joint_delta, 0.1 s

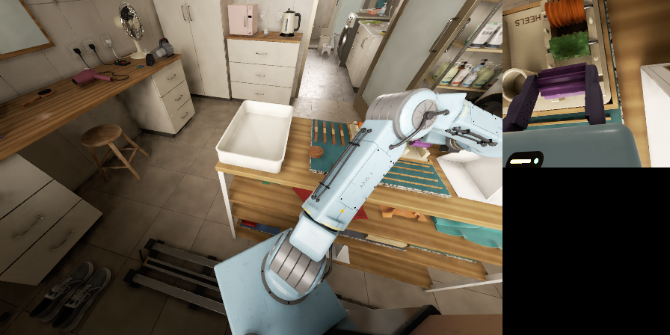R joints 63 44 -49 81 66 80 60, 169 -671 96, 60 -49 -63, -64 -77 0, 55. Torso joints 327. Base. Camera 11 151 493, 60 -28 -75, -43 -91 0

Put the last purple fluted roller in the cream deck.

R503506504501508496494490 B500500500
